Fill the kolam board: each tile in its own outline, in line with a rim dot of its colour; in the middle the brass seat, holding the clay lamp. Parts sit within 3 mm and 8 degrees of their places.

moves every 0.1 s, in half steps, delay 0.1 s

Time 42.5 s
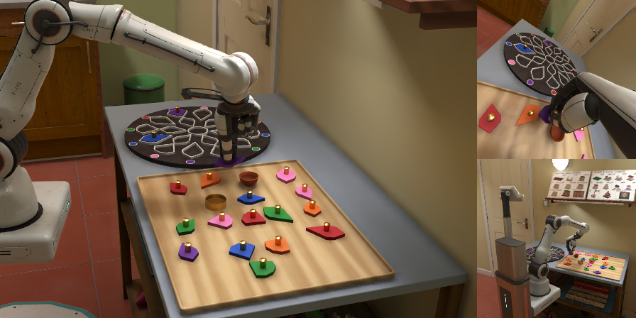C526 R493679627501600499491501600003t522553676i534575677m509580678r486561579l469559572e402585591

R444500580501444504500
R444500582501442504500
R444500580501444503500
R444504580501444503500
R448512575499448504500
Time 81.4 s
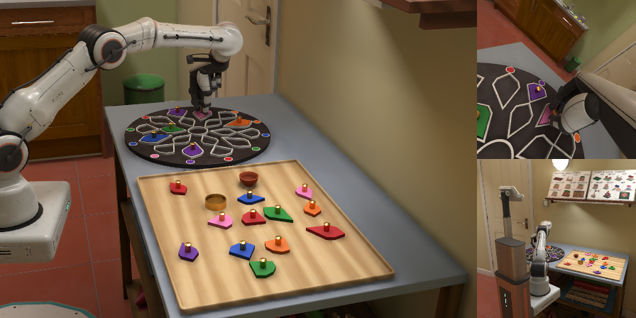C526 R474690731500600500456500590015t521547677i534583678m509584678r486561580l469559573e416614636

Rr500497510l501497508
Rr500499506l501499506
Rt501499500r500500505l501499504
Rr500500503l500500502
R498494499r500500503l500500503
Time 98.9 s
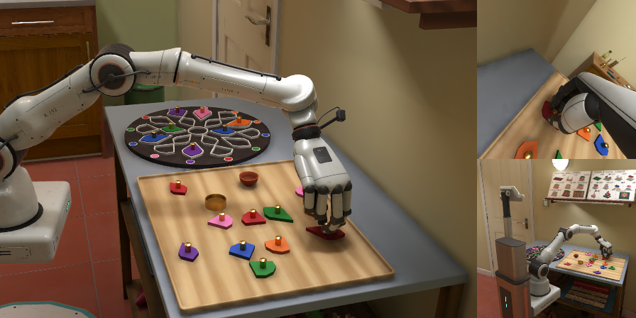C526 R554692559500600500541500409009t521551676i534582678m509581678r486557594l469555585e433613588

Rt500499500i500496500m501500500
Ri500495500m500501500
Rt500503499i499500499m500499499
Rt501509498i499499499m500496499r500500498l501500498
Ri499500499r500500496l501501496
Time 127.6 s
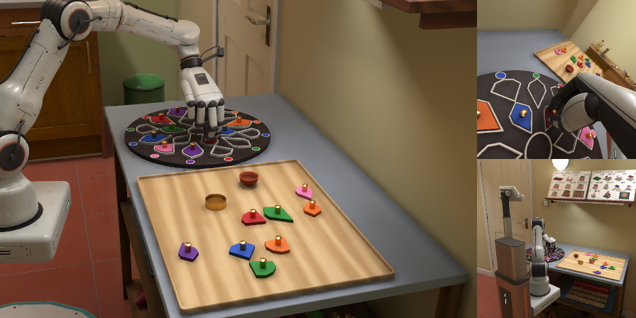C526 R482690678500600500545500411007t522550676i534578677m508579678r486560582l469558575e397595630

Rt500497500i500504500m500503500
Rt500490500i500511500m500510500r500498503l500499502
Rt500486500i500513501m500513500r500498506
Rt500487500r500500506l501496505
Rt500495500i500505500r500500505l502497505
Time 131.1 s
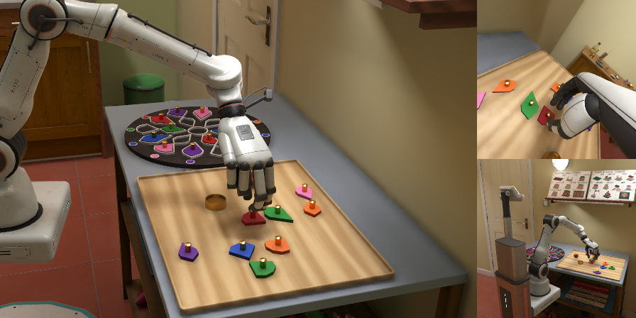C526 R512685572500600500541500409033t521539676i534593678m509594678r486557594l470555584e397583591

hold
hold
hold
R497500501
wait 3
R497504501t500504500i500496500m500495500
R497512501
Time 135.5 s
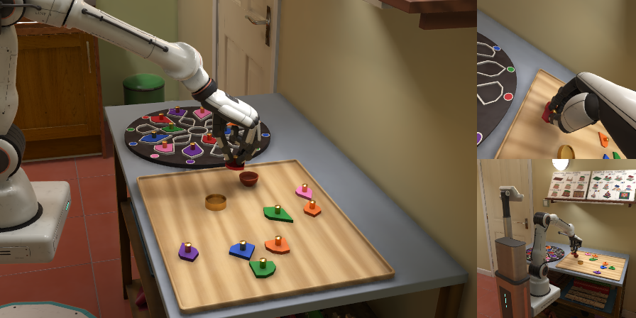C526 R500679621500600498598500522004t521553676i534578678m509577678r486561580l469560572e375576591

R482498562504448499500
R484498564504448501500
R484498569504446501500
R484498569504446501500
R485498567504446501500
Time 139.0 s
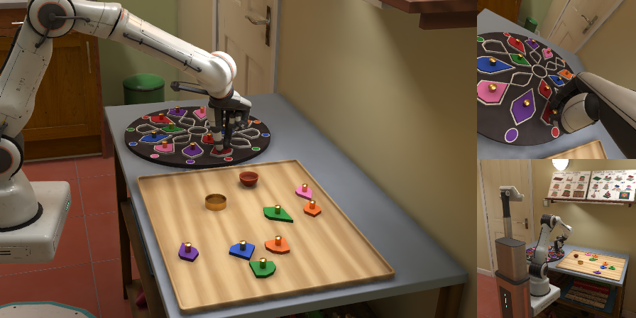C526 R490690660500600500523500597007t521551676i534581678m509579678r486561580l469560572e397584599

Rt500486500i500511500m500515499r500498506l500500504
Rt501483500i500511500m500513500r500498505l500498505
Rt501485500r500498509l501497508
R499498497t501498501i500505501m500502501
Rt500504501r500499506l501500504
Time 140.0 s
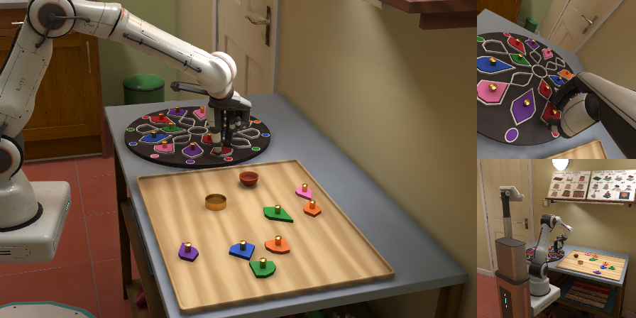C526 R490689660500600500523500597034t522539677i534595678m509594678r486557594l470556584e397584599

R499470497i500499500
R499466491
R501468473
R505474451
R508486418
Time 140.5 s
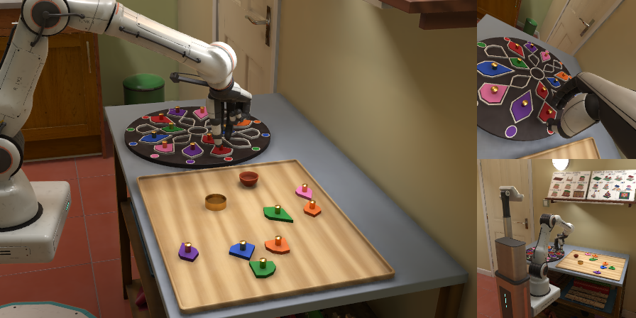C526 R491682655501600500523500597033t522539677i534594678m509594678r486557594l469555585e394582597

R511496390499502502500
R515500374
R514500369
R514500371
R514498369497502501500
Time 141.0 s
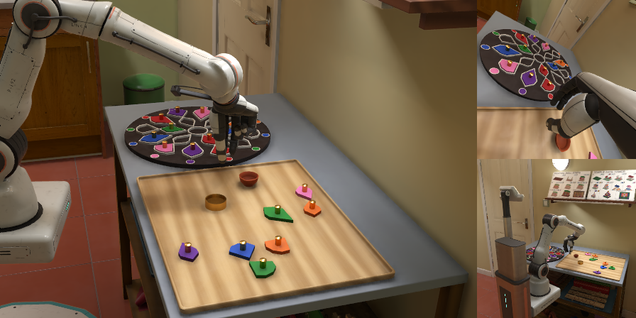C526 R495682622500600501524499597033t522539677i534594678m509594678r486557594l469555585e395582588

R514500369
R514500369
R513500373
R514500371497502501500
R515500367
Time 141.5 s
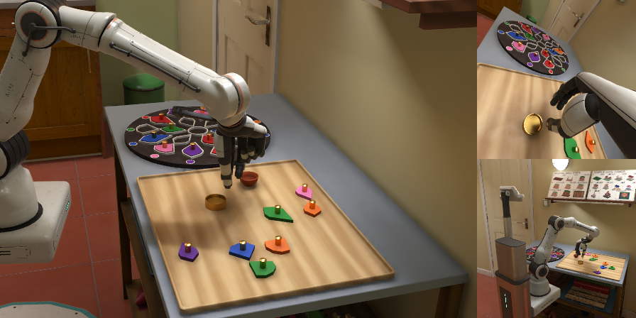C526 R500681584500600501526499597033t522539677i534594678m509594678r486557594l469555585e400585577

R514500371
R514502371
R513502373497502501500
R513504373
R512506381
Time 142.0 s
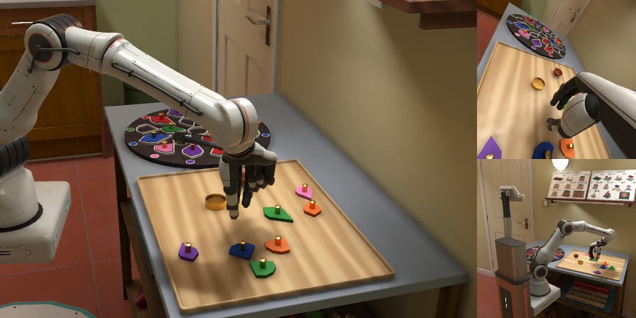C526 R504682549500600501526499596033t522539677i534594678m509594678r486557594l469555585e409594563

R509510408
R507512439
R503512467
R501508490
hold
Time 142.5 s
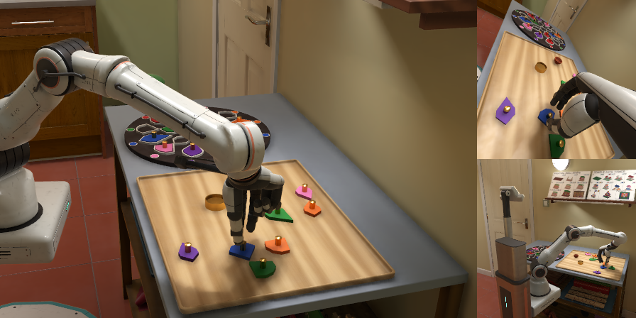C526 R505685537500600501526499596033t522539677i534594678m509594678r486557594l469555585e414602555

R499500502
hold
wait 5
R497496501
hold
hold
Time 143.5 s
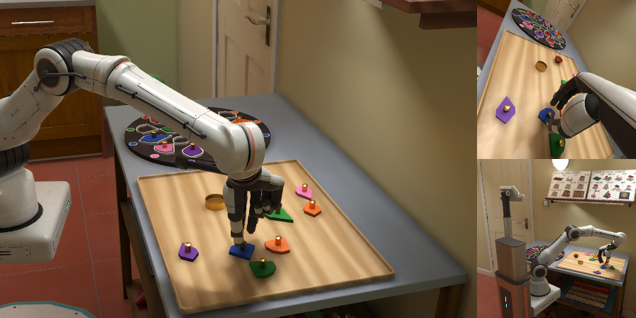C526 R505685537500600500526500596033t522539677i534594678m509594678r486557594l469555585e414601556

hold
R499506502t500505500i500496500m500495500
R499514502
R500522500t500505500i500495500m500495500
R500524500t500505500i500495500m500495500
R500522500t499505500i500495500m500495500
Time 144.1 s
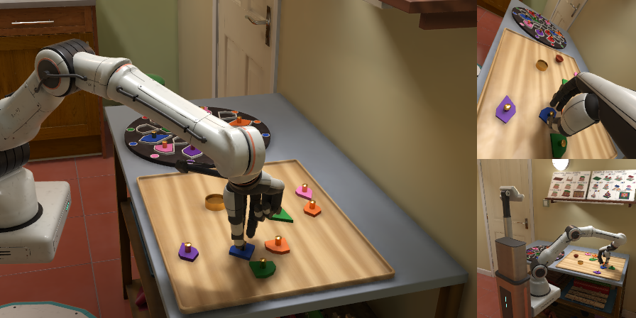C526 R505689537499600500526500596023t522545677i534589678m509589678r486557594l469555585e415603555

R499516502t499505500i500495500m500494500
Rt500505500i500495500m500494500
Rt500505500i500495500m500494500
R498498499t500505500i500495500m500494500
Rt500501500i500495500m500498500
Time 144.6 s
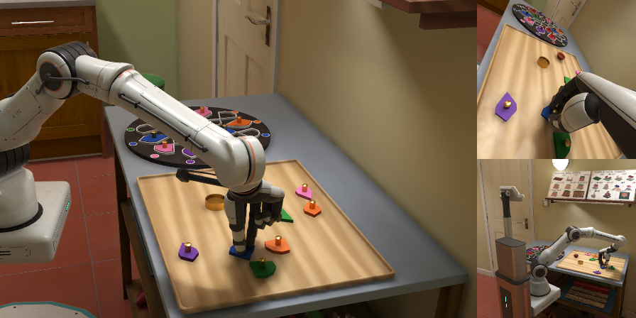C526 R506692537500600500526500596008t521552677i534581678m509580679r486557594l469555585e416603555

Ri500495500m500500499
Rt500506498i499498499m500497498r500500499l501500499
Rt501511496i499498498m500494497r500500496l501501496
Rt501512497
Rt501509497m500495498r500500496l501501496
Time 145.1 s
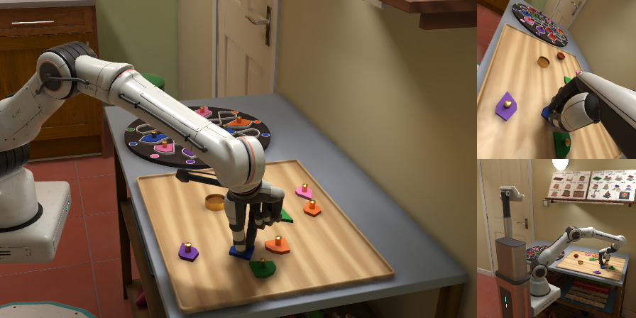C526 R506692537500600500526500596004t522554676i534579678m509579678r486557592l470556582e416603555

R497486501t500507498i499497499r500500496l501501496
R499472502t500506498r500500496
R498456506501502498500r500501496l500501497
R498448512500506500500m500496498r500501496l500500497
R500450536500514500500t500506499m500496499l500501497
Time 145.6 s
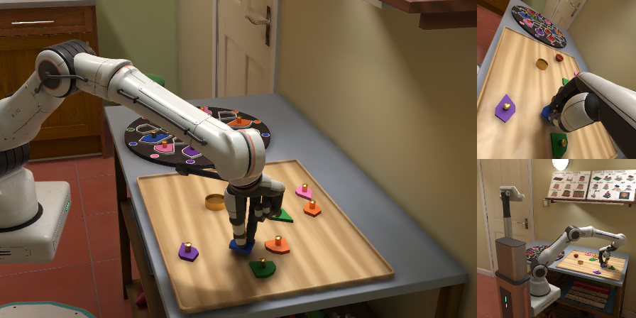C526 R506686538500600500528500596004t522554676i533579678m509579678r486558586l470557577e414600556

R501464562500522500500r499501497l500501498
R502480592500532500500t500507498r499502498l500501498
R503490611500540500500t501508497m499495498r499502498
R504496620501544498500r500502498l500501498
R503498624501544498500r500502498
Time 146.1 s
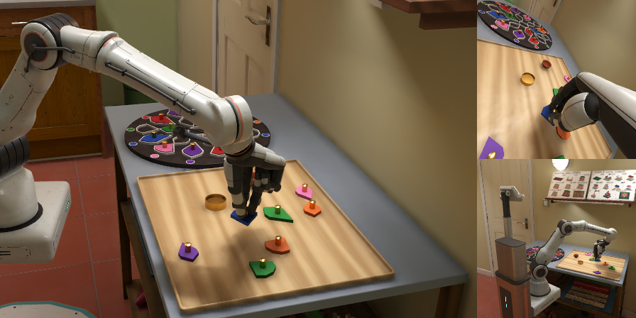C526 R507679559499600500553501585004t522554676i533579678m509579679r486560582l469559574e401587571

R502498621499544497500t500507498
R504498622499544496500
R502496615501542496500
R501496611501540496500
R502496603501538498500
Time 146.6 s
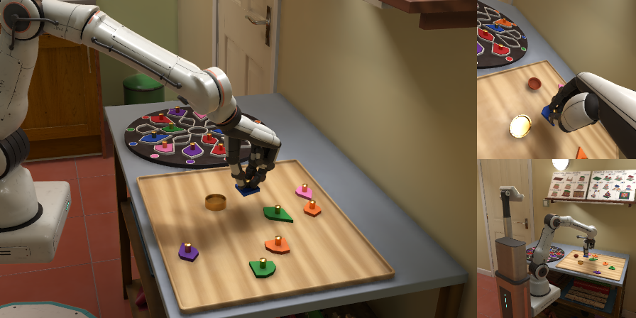C526 R508679591499600500583501556004t522554676i533579678m509578678r486561580l469559573e387579585

R503496588501532498500
R502498584501530496500
R501498577501528498500
R499498574501526498500
R501496568501524498500
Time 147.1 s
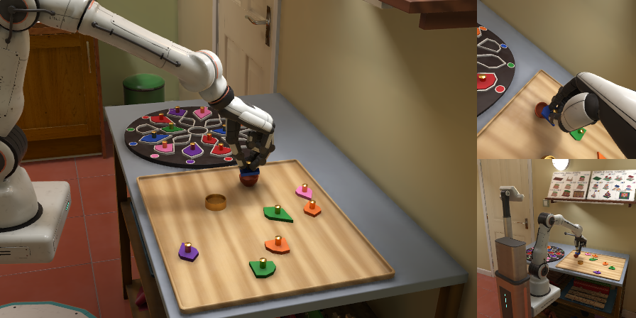C526 R509679615499600500596501529004t522554676i533579678m509578678r486561580l469559573e383578591

R501498568501524498500
R503498571501526498500
R502498573500528500500
R502498573500528500500
R503498588500532500500
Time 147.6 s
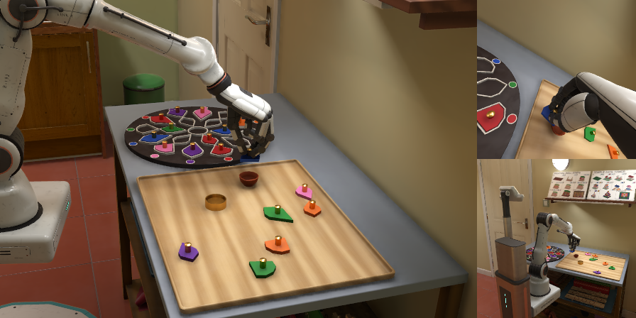C526 R510679634500600500600500505004t522554676i533579678m509578678r486561580l469559573e386579597

R503498601500538500500
R504498609500542500500
R504498616501542498500
R504498620501544498500
R503500618500544500500
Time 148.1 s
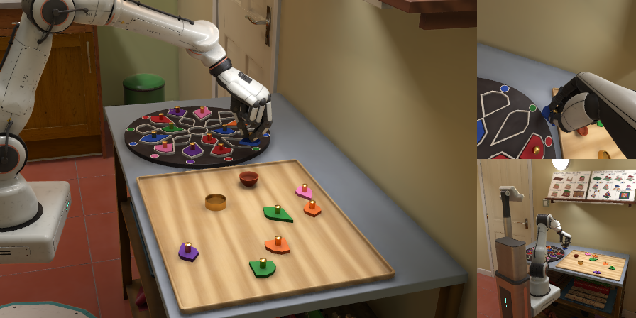C526 R511679663500600500595500468004t522554676i533579678m509578678r486561580l469559573e397588615

R504504608499540502500
R504508597502536501500
R501514581502530501500
R499520563502522501500
R501524545502516501500
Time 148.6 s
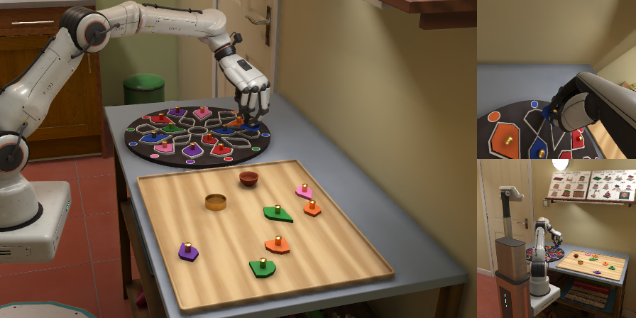C526 R512681690501600500578499437004t522554676i533579678m509578678r486561580l469559572e409608637

R502520520
R501512504
R499502497500500500500
hold
hold
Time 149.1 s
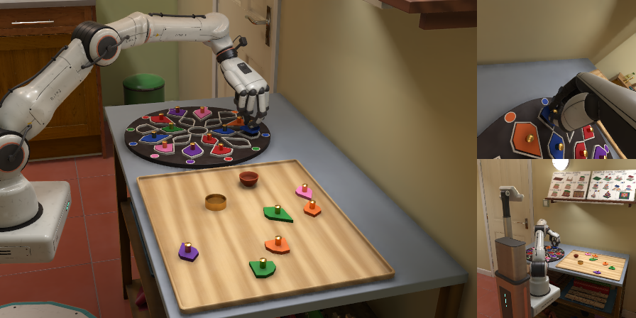C526 R512686695501600500574499433004t522554676i533579678m509578678r486561580l469559572e411613640

hold
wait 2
R498498495
hold
Rt499507498r499500499
R499496497
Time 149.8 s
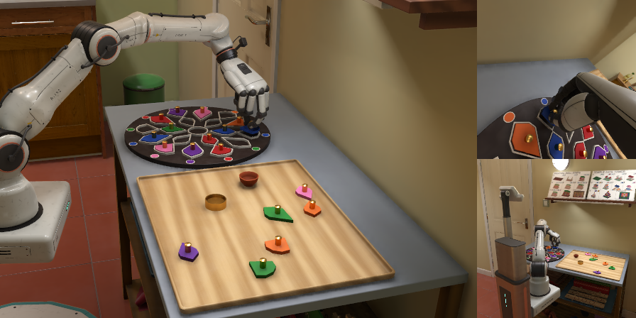C526 R512686694500600500574499433004t521554676i533579678m509578678r486561580l469559572e411613640

hold
hold
R496500499502498501500
R496502501502496501500
R496504501
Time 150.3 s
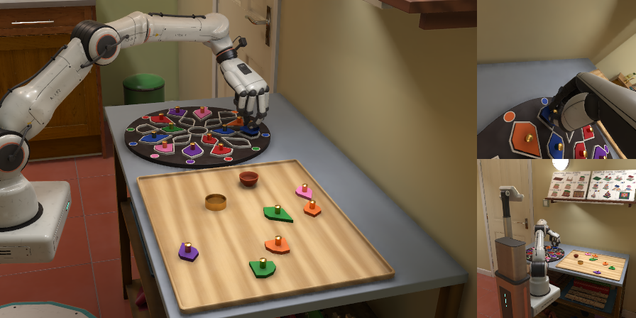C526 R512686695500600500575500434004t521554676i533579678m509578678r485561580l469559572e411612639

R496508499500498500500
R498512499
R498510499
R499508497
R499504497
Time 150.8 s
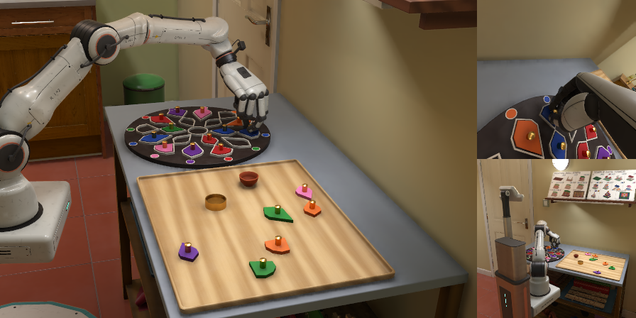C526 R512689695500600500576500435004t521554676i533579678m508578678r485561580l469559572e411612639

hold
hold
hold
Rt500504499i500498499m500497498
Rt500501500i500499500m500499500
Rt500499500i500501500m500501500
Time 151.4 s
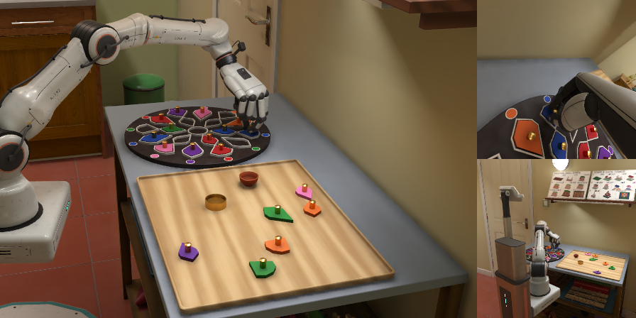C526 R512690695500600500576500435004t521553676i533579678m509578678r485561580l469559572e411612639

Rt500499500i500502500m500502500
Rt500498500i500503500m500502500
Rt500497500i500503500m500503500
Rt500493500i500508500m500510500r500499502l501498503
Rt500488500i500512500m500515499r501495505l501497504
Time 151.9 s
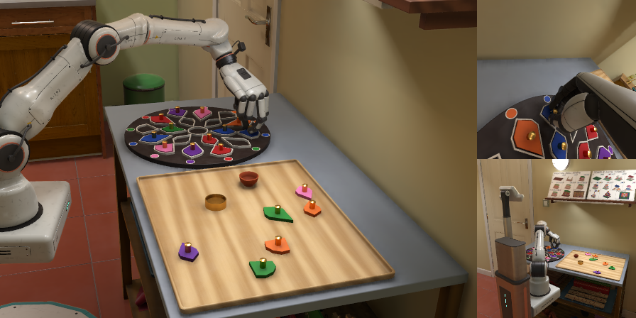C526 R512690695500600500576500435011t521550677i534583678m509582678r485561580l469559572e411612639

Ri500509500m500511500r500497508l501497508
Ri500505500r500499505l500500505
Rt501498500r500500504l501499504
Rr500500503l501500502
R497496497r500500503l501500502
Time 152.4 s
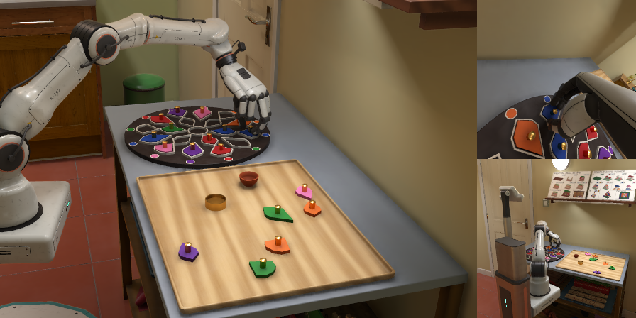C526 R512690695500600500576500435033t521539677i534593678m509594678r486557588l469556580e411612639

R497488497r500500503l500500503
R499478497r500500503
R499468497r500500503
R501466490l501500502
R508470471
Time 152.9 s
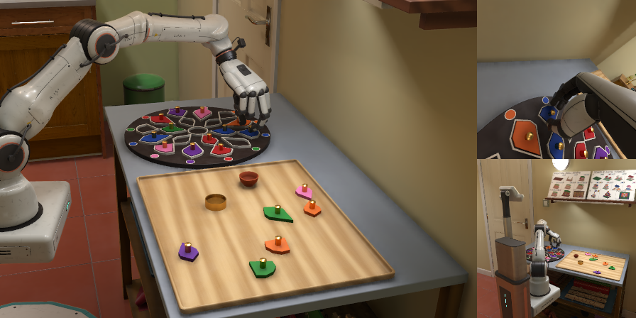C526 R512685695500600500576500435034t521539677i534593678m509594678r486557593l469556584e411611638

R516480444500502500500
R526488416
R533494395500502500500
R534496385500504500500
R536498381
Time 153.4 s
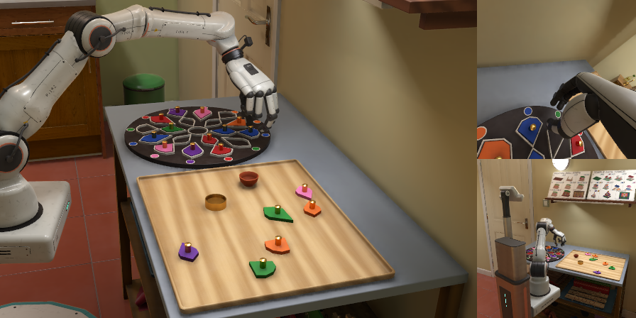C526 R519682675500600500575500434034t521539677i534593678m509594678r486557594l470556585e410602627

R535498383
R536498381498502499500
R534496385498504499500
R535496383
R538496382499504497500
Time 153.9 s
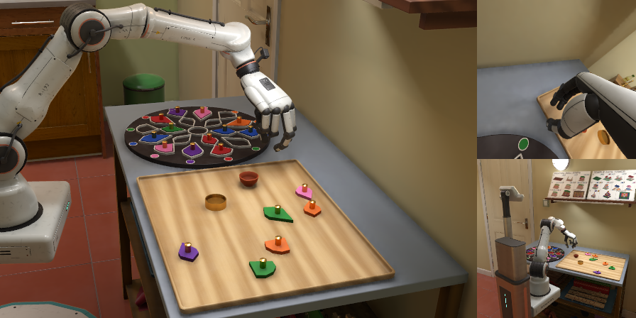C526 R529682643499600500573501432034t521539677i534593678m509594678r486557594l470556585e411596613

R537498384
R534498385
R536498381498504499500
R537496384
R537498384
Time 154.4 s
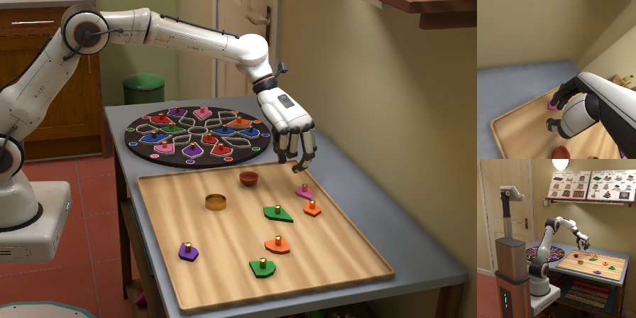C526 R539682611499600500571501430034t521539677i534593678m509594678r486557594l470556585e415596602

R534502387501502498500
R530506398501504498500
R523508423
R515510452
R505508479
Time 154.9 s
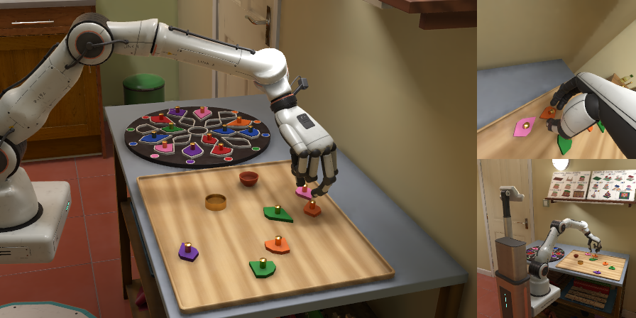C526 R547683586499600501570501429034t521539677i534593678m509594678r486557594l470556585e420599594

R500504494
hold
R499500502
hold
hold
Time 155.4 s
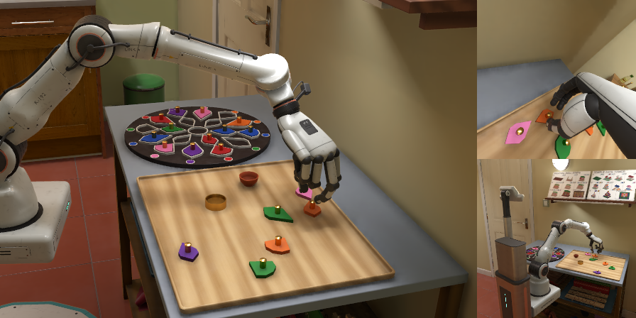C526 R548685584500600500570500429034t521539677i534593678m509594678r486557594l470556585e420599594

hold
hold
R497498501
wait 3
R497506501t500505500i500497501m500495500
R497514501m500494500
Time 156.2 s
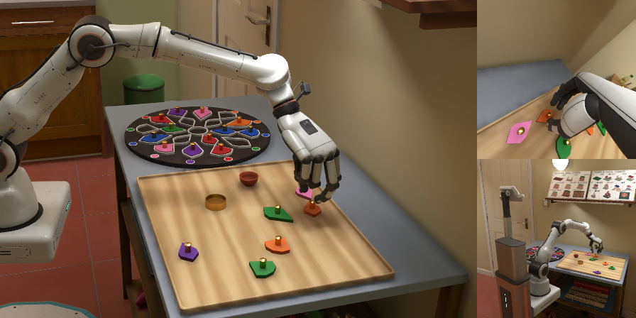C526 R548685584500600500570500429033t521539677i534593678m509594678r486557594l470556585e420599594

R497522501t500505500i500495500m500494500
R499524502t500504500i500493500m500494500
R497520501t500504500i500493500m500494500
R498514499t500504500i500494500m500494500
R498506499t500504500i500493500m500494500
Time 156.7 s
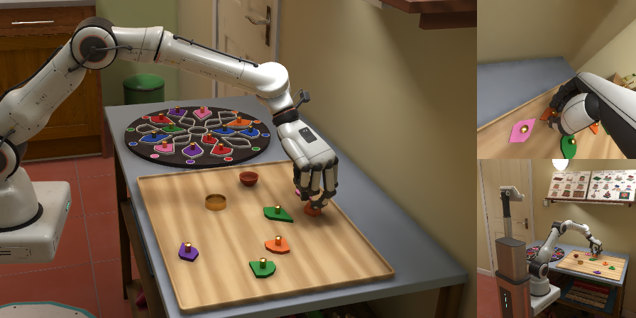C526 R548691585500600500570501429016t522547677i534584679m509584678r486557594l470556585e421600594

Rt500504500i500493500m500494500
R498498499t499505500i500493500m500494500
Rt499505500i500493499m500494499
Rt500503499i499497499m500498499l500500499
Rt501508497i499497498m500497497r500500497l500500497
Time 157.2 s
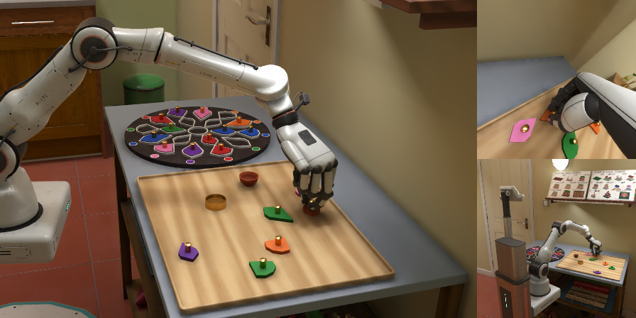C526 R548692585500600500570500429005t521550677i534576679m509577679r486557594l470556585e421600594

Rt502513495i498496497m500495496r500500496l501500496
Ri499495498r500500496l501501496
Ri499493498m500494498r500500496l501501496
Rt500511497r500500496l501501496
R498496499t500510497r500501496
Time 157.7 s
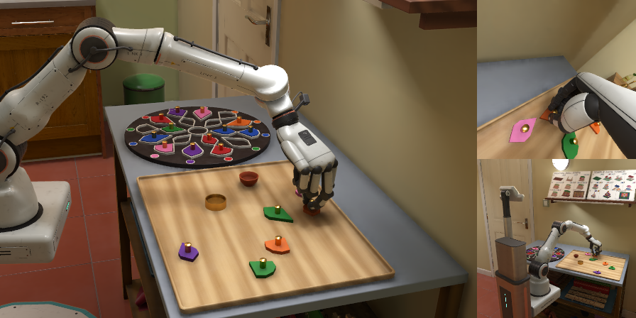C526 R548692585500600500570500429003t522553676i534576678m509577678r486557588l470557579e421600594

R498486499t500509498i498495498r500501496l500501497
R498472499t500509498m499496498r500501496l500501497
R497456503498498499500t500508498r500501496l500501497
R493448508498496499500i499496499r499501497l500501497
R484454526500486500500r499501497
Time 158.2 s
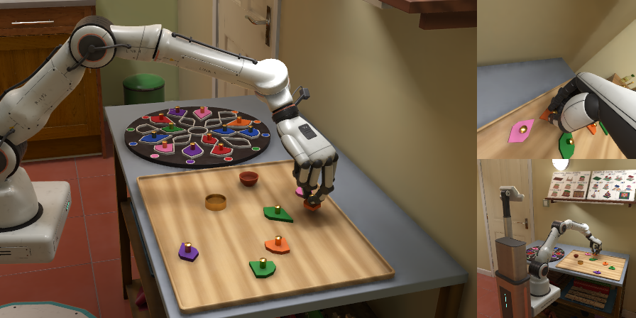C526 R548685586500600500571500429003t522552677i534576678m508577678r486558582l470558574e419598594

R474466548500472500500t500507498m500497499r499502498l500501498
R461482573500460500500
R454492590500450500500
R452498593502448501500r500502499
R450498595502446501500
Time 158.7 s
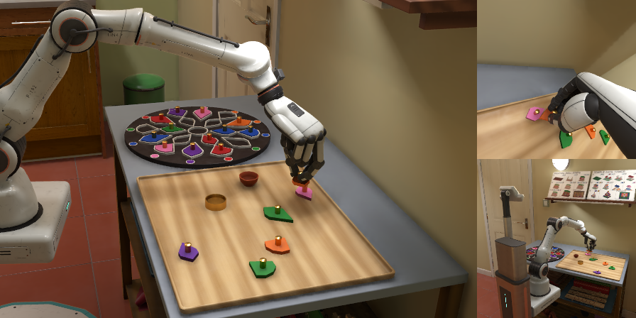C526 R539679603500600499590499457003t522552677i534576678m508577678r485560580l469560572e406589596

R448498598502444501500
R449498597502446501500
R448498598504446501500
R449498597504446501500
R452498595504446501500
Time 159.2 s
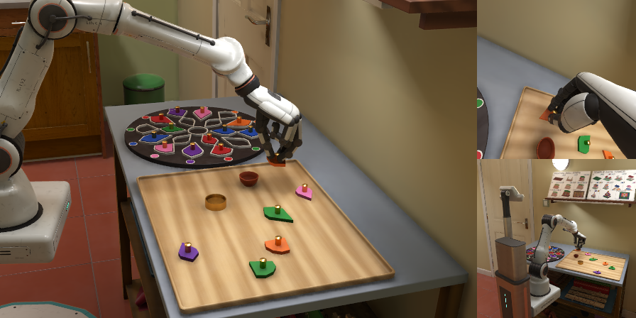C526 R524679633500600498599500512003t522552677i534576678m508577678r486561579l469560572e396583598

R451500597504444501500
R451498597504446501500
R448498598504446501500
R450498595504446501500
R449498597504446501500
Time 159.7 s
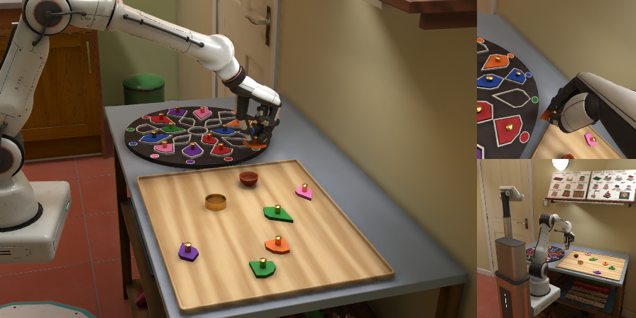C526 R512680657501600498583500555003t522552677i534576678m508577678r486561579l469560572e395583601

R450498599504446501500
R451498597503446503500
R448498598503444503500
R448498598504444501500
R448498598504444501500
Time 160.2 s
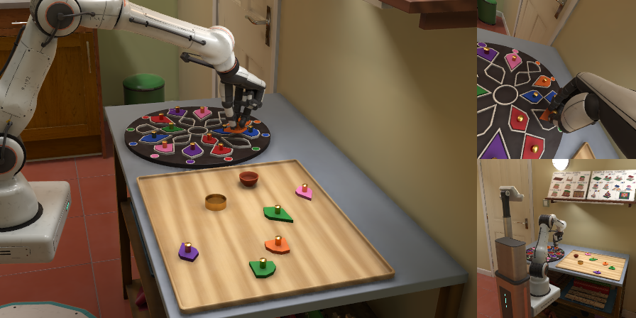C526 R499680683501600498545501589003t522552677i534576678m508577678r486561579l469560572e399587608

R448500598503446503500
R450504593503448503500
R452512589503450503500
R463520570501460503500
R475524546501474503500
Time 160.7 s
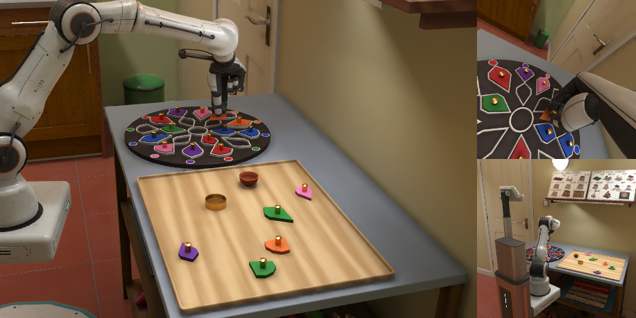C526 R486682709501600499498501600003t522552677i534576678m508577678r486561579l469560572e408596620

R488520523504486501500
R495514507
R498506499
hold
hold
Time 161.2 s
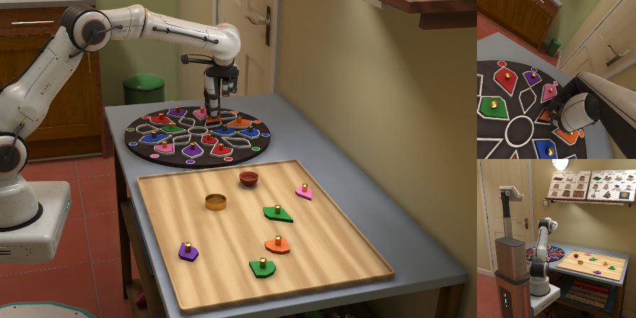C526 R483686713501600500489500599003t522552677i534576678m508577678r486561579l469560572e410599623

hold
hold
hold
R499496497
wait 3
R497498497500492500500
R498502495500486500500
R498506495500486500500
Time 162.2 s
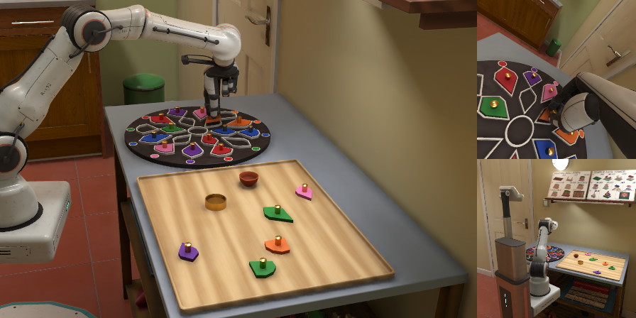C526 R483686713501600500485500599003t522552677i534576678m508577678r486561579l469560572e411600623

R498508495500490500500
R497508497
R497512497499498502500
R498510499
R499506497
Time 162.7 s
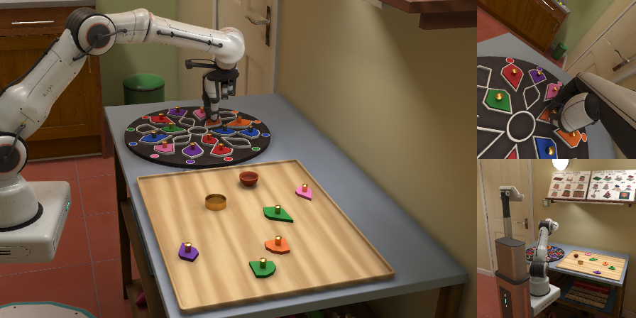C526 R483689713500600500478500598003t522552677i534576678m508577678r486561579l469560572e413602624

R499500497
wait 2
R498500499t500505498i499497499m500498499
Rt500502500i500499500m500499500
Rt500499500i500501500m500501500
Rt500499500i500502500m500502500
R499500497t500498500i500503500m500502500
